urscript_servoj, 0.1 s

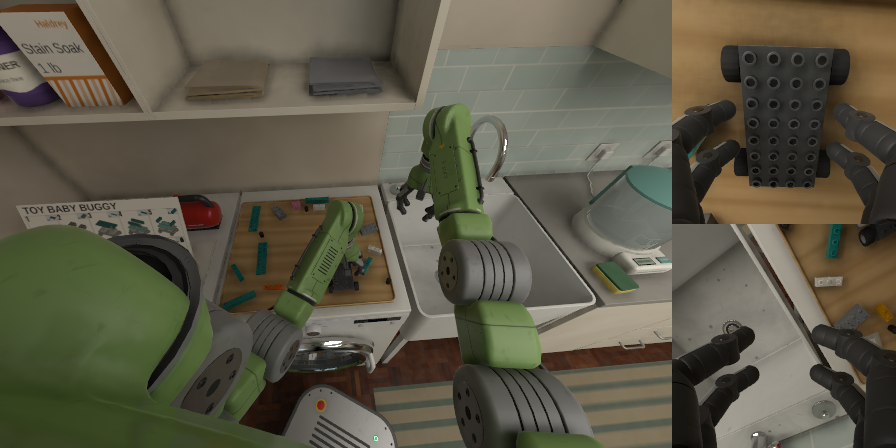R joints -23 50 39 20 126 140 59, 634 35 226, 0 0 -100, 0 100 0, 44, tips 18 -30 146, 18 30 146, -18 30 146, -18 -30 146. L joints -2 -27 76 55 132 132 76, 463 187 43, 0 0 -100, -53 85 0, 76, tips 18 46 147, 18 -46 147, -18 -46 147, -18 46 147. Torso joints 750. Base. Camera 104 35 742, 57 28 -77, 43 -90 0
servoj([-0.3983, 0.8781, 0.6840, 0.3437, 2.1929, 2.4513, 1.0214]) # right
rq_move(166) # right
set_thumb([0.018, -0.030, 0.146]) # right
set_index([0.018, 0.030, 0.146]) # right
set_middle([-0.018, 0.030, 0.146]) # right
set_ring([-0.018, -0.030, 0.146]) # right
servoj([-0.0326, -0.4680, 1.3350, 0.9555, 2.2992, 2.2985, 1.3223]) # left
rq_move(101) # left
set_thumb([0.018, 0.046, 0.147]) # left
set_index([0.018, -0.046, 0.147]) # left
set_middle([-0.018, -0.046, 0.147]) # left
set_ring([-0.018, 0.046, 0.147]) # left
set_torso([0.750])
set_base([0.000, 0.000, 0.0000])

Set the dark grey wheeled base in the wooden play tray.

rq_move(165) # right
set_index([0.018, 0.031, 0.146]) # right
set_middle([-0.018, 0.031, 0.146]) # right
set_ring([-0.018, -0.031, 0.146]) # right
servoj([-0.0327, -0.4692, 1.3216, 0.9641, 2.3094, 2.2836, 1.3320]) # left
set_base([0.000, 0.000, -0.0001])
